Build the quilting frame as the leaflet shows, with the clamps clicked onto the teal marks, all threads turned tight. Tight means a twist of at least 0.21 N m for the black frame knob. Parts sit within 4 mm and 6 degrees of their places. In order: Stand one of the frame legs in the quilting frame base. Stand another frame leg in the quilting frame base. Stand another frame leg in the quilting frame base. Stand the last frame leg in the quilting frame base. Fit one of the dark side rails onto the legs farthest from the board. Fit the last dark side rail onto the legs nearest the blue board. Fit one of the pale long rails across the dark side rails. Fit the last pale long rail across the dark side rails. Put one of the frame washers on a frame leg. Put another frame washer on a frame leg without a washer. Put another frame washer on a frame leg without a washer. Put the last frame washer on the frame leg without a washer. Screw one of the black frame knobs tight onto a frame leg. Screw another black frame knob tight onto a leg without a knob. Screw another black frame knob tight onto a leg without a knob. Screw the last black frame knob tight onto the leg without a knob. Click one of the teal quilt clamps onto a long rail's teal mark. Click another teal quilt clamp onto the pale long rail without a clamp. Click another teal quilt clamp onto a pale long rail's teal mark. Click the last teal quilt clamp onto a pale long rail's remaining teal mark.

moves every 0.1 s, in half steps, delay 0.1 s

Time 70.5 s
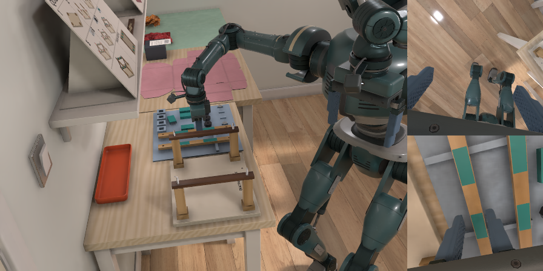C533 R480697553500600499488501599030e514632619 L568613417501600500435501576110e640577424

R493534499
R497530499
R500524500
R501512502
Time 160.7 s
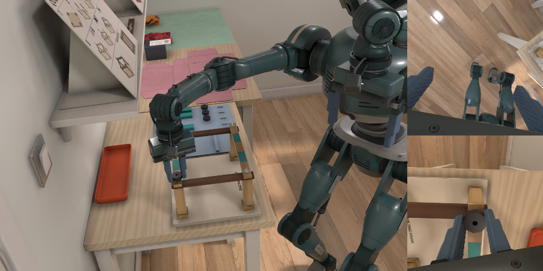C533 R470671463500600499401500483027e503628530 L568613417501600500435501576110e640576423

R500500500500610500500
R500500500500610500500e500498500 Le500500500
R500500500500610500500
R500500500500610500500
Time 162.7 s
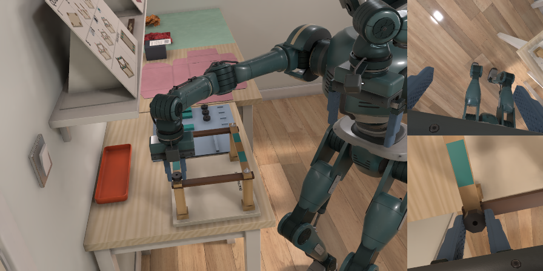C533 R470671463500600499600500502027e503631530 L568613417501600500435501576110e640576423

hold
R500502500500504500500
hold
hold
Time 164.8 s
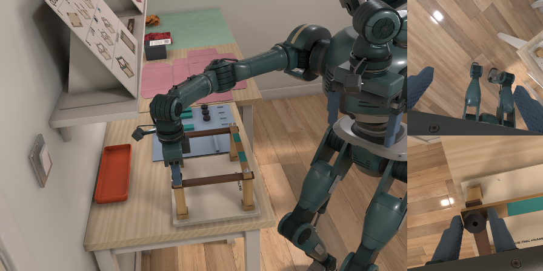C533 R470671463500600499477501597035e503629530 L568613417501600500435501576110e641576423

R500500500500390500500
R500500500500392500500
R500500500500392500500e500492500 Le500502500
R500500500500390500500
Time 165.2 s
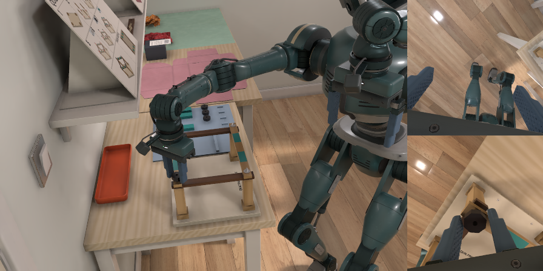C533 R470671463500600499408500539035e503628530 L568613417501600500435501576110e641576423

R500500500500390500500
R500500500500390500500
R500500500500390500500
R500500500498392501500e497494504
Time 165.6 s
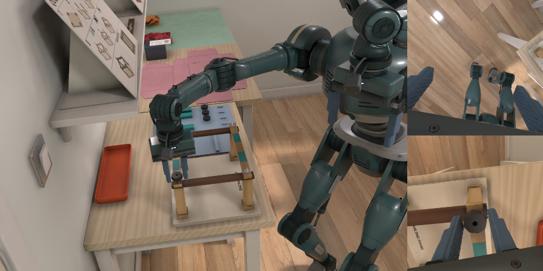C533 R470671463500600499406500467035e503628530 L568613417501600500435501576110e641576423

R500500500498392501500
R500498500500390500500
R500500500500390500500
R500500500500390500500
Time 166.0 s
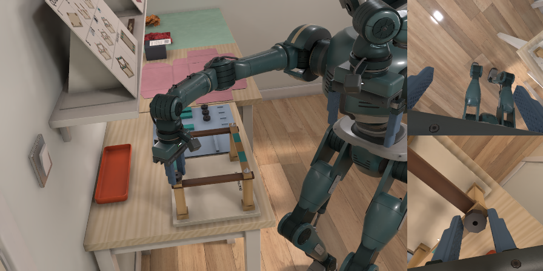C533 R470671463500600499461499408035e502627530 L568613417501600500435501576110e640576423

R500500500500390500500e501494502
R500500500500402500500
R500500500498422501500
R499500498498448501500
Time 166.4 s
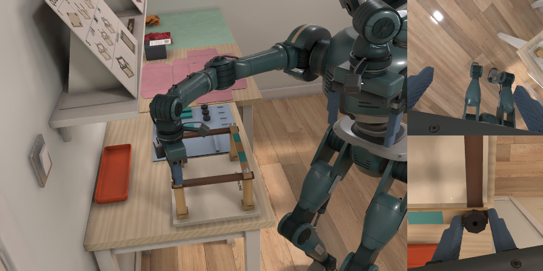C533 R470671463500600499540499408035e503627530 L568613417501600500435501576110e640576423

R498500501500478500500
R500500500
R500500500500500500500
hold
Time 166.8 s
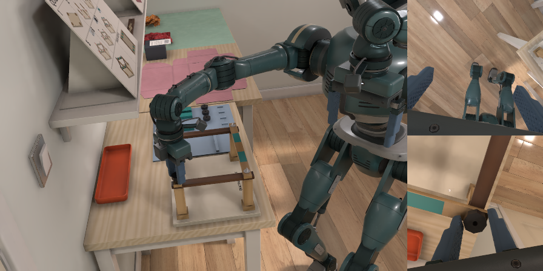C533 R470671463500600499560499420035e502627531 L568613417501600500435501576110e640576423

hold
R500500500500500500465
hold
hold
hold
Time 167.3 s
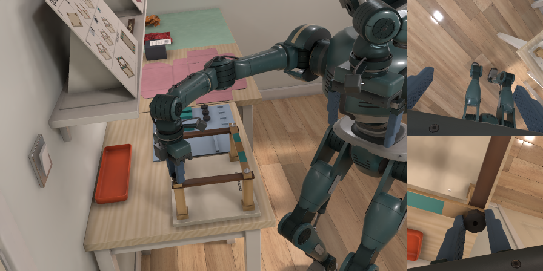C533 R470671463500600499560499420027e502627531 L568613417501600500435501576110e640576423

R500500500500512500500
R500500500500534500500
R500500500500560500500
R500500500500588500500e499498498
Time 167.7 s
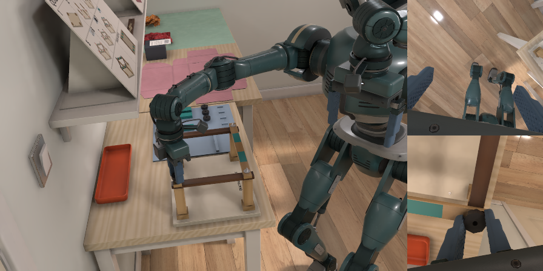C533 R470671463500600499545499411027e502627531 L568613417501600500435501576110e640576423

R500500500500604500500
R500500500500608500500
R500500500502610499500
R500500500502610499500e504498498
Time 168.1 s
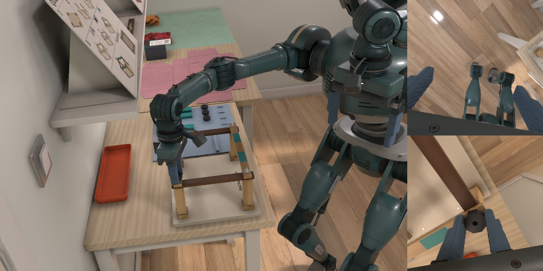C533 R470671463500600499469499405027e502628531 L568613417501600500435501576110e640576423

R500500500500610500500
R500500500500610500500
R500500500500610500500
R502500499500610500500
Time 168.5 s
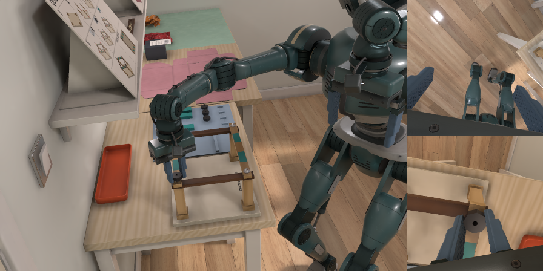C533 R470671463500600499405499470027e503628530 L568613417501600500435501576110e640577424

R500500500500608500500e500498500
R500500500500608500500
R500500500499610498500
R500500500499610498500
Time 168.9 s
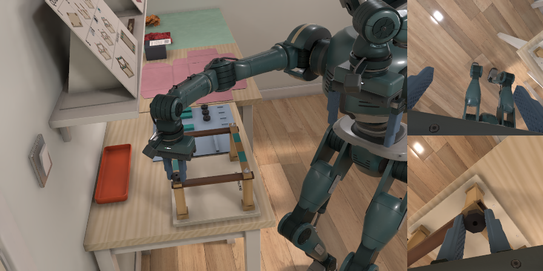C533 R470671463499600499409500541027e503628530 L568613417501600500435501576110e641576423

R502502499500610500500e498500501
R502502499500610500500
R500502500499610498500
R500502500499608498500
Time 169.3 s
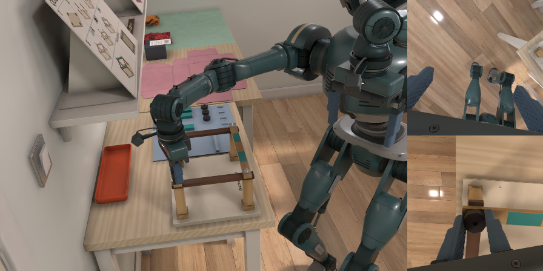C533 R470671463500600499480501598027e503629530 L568613417501600500435501576110e641576423

R500502500500608500500
R500502500500610500500e498500501
R500502500500610500500
R500502500500610500500
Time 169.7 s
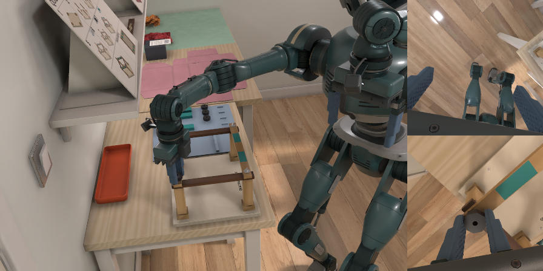C533 R470671463500600499550501587027e503630530 L568613417501600500435501576110e641576423

R500502500500606500500
R500502500500598500500
R500502500500584500500
R500502500500564500500
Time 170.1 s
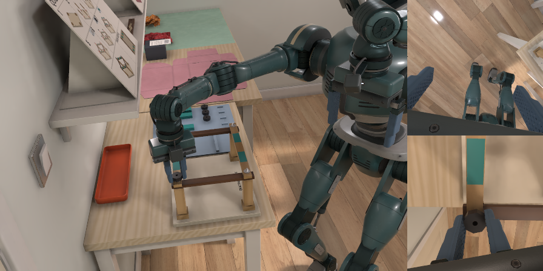C533 R470671463500600499598500521027e503631529 L568613417501600500435501576110e640576423

R500502500500540500500e499498503
R500502500500520500500
hold
hold
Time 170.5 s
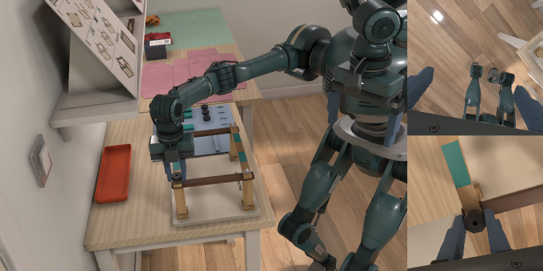C533 R470671463500600499600500504027e503631529 L568613417501600500435501576110e641576423

hold
R500500500500500500500
hold
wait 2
R500500500500500500511
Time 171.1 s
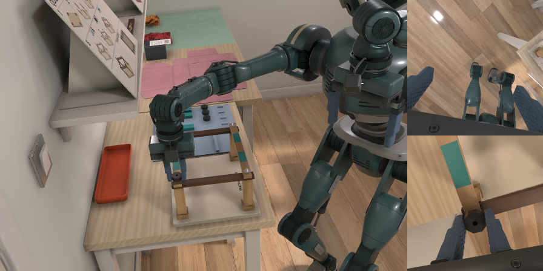C533 R470671463500600499600500504027e503631529 L568613417501600500435501576110e641576423

hold
hold
hold
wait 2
R501492502
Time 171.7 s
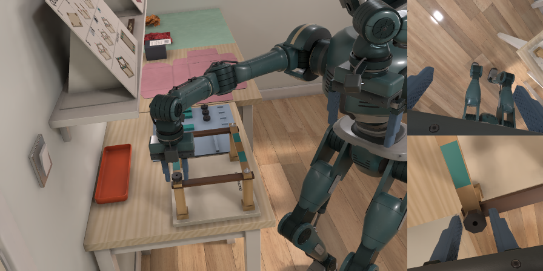C533 R470671463500600499600500504038e503631529 L568613417501600500435501576110e641576423

R502470508500502500500
R503460525500492500500
R507476556500468500500
R509496584500448500500
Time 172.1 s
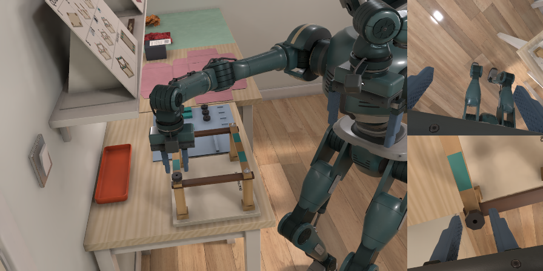C533 R471665469499600499599501514038e500630537 L568613417501600500435501576110e641576423

R511500597500440500500e465508612
R513498600500440500500e472482618
R514500604501442497500e484486614
R514502604501442497500e495500609
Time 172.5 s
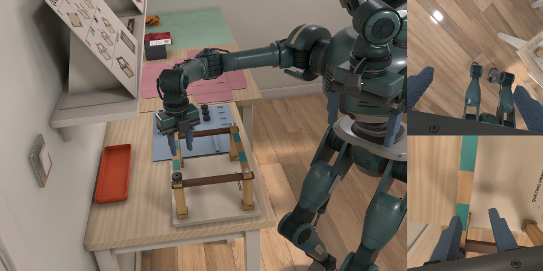C533 R474665491499600499583502556038e494630562 L568613417501600500435501576110e641576423

R514502604501440497500e502504601
R514502604502440499500e510506599
R516502603502440499500e517500600
R514500602501440497500
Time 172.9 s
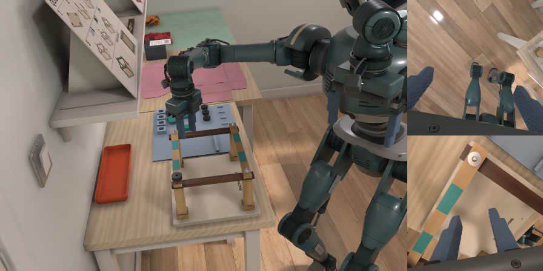C533 R477665511499600499555501584038e495631579 L568613417501600500435501576110e641576423

R514502602501440497500
R514506604500440500500
R514514602500440500500
R514524598502440499500
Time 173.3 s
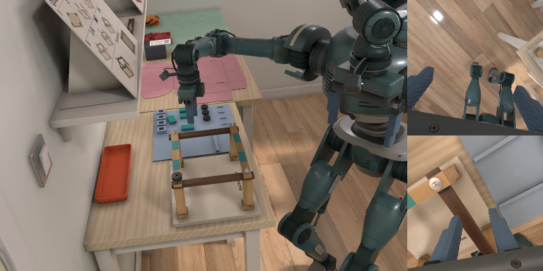C533 R480666534499600499512502599038e502630601 L568613417501600500435501576110e641576423

R513536596502442499500
R512542594502442499500
R512544594500440500500
R511546592500440500500
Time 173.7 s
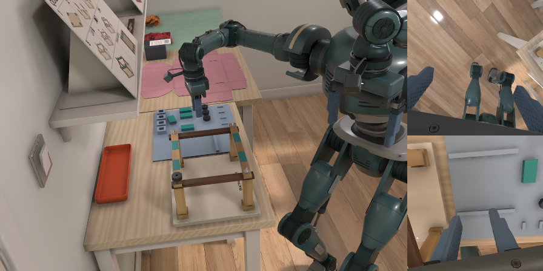C533 R483676558499600499462501592038e519628624 L568613417501600500435501576110e641576423

R513548591502440499500
R513546591502440499500
R513546591500440500500
R512546590500442500500
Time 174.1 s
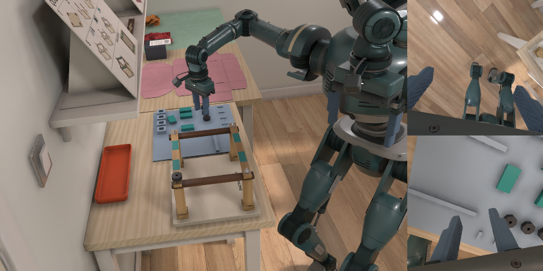C533 R485685575500600499429501570038e531624633 L568613417501600500435501576110e641576423

R512544590500442500500
R510540582500446500500
R509532565500458500500e535494512
R506520541502472499500
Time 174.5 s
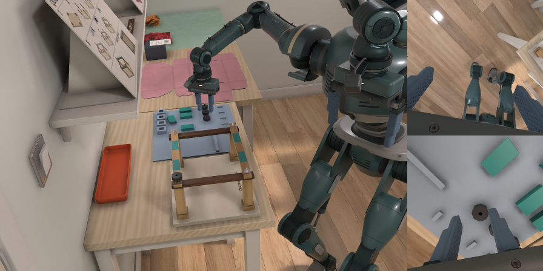C533 R487694594500600498407501536038e544618639 L568613417501600500435501576110e641576423

R502508519
hold
hold
R499516494e496514500 Le497508504
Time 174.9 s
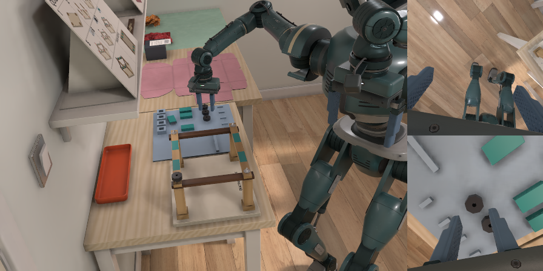C533 R488696598500600499404501528038e546618640 L568613417501600500435501576110e641576423

R497530488
R495532489
R497530495
R499528498
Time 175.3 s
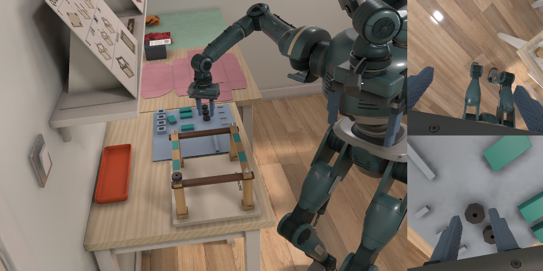C533 R487702596501600499404501528038e544621639 L568613417501600500435501576110e640577424

R500524500
R500514500
hold
hold
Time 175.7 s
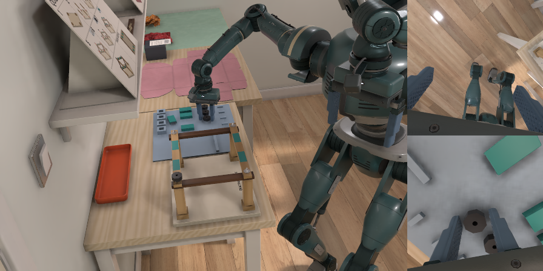C533 R487706596501600499404501528038e542621638 L568613417501600500435501576110e640577424

hold
R500500500498500501462
hold
hold
hold
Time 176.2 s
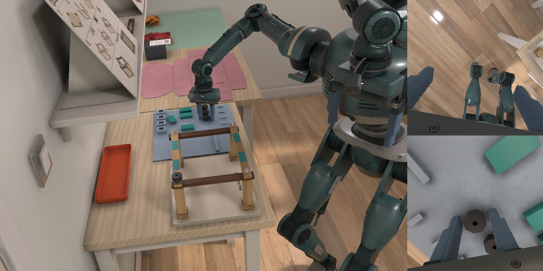C533 R487706596500600498404501528038e542621638 L568613417501600500435501576110e640577424

hold
hold
hold
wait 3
R502474495
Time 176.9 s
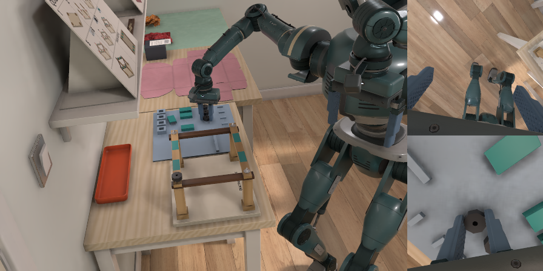C533 R487706596500600498404501528027e542621638 L568613417501600500435501576110e640577424

R503450488500498500500
R508446470500488500500
R510452451502476499500
R514450431502470499500
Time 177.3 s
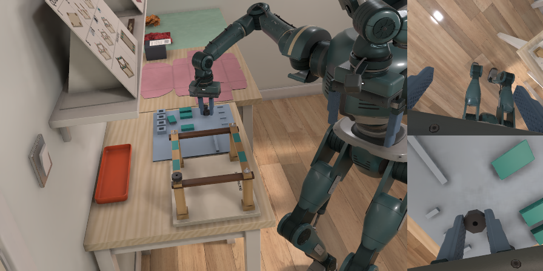C533 R488697591500600499402500522027e544620639 L568613417501600500435501576110e640577424

R518446418500466500500e472518491
R521444414500464500500
R521444414500464500500
R520446413499464498500
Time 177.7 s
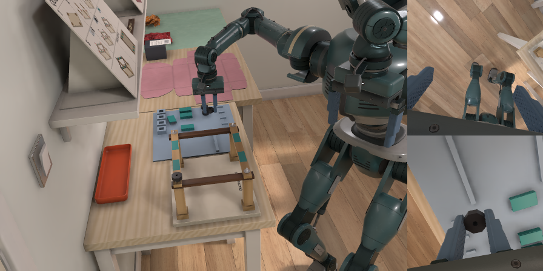C533 R493683571500600500400500492027e534624635 L568613417501600500435501576110e640577424

R518446414499464498500
R518444414500464500500
R520444413500464500500
R522450412500464500500
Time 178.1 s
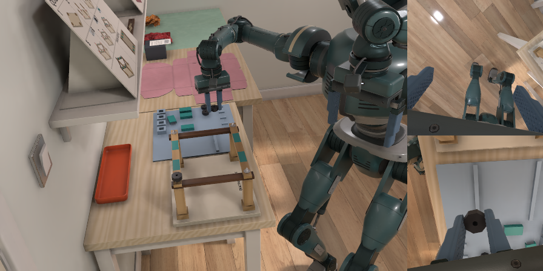C533 R497672554500600500405500468027e523628627 L568613417501600500435501576110e640577424

R521458410499466498500
R521468406499464498500
R520480404498464501500e438504403
R521492401498464501500
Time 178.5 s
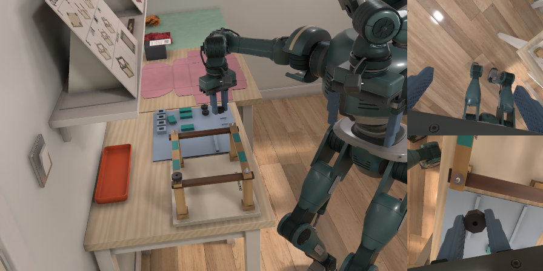C533 R502663534500600500418500443027e506632609 L568613417501600500435501576110e640577424

R523498400498464501500e457496401
R524502398500464500500e466480401 Le502500499
R524502398500466500500e476472403
R524500398498466501500e484474401
